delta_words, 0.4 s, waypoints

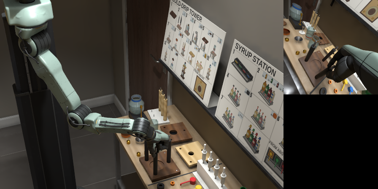R 57 1352 1598, 0 100 0, 70 0 72, 6, tips 16 37 149, 25 71 151, 8 54 84, -14 50 75. Base. Camera 1520, -1 54 84, 100 1 0

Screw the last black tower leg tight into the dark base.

R up 1 tipaway 0 open 3t506496500i495505500m500500499r500500500 B500500500
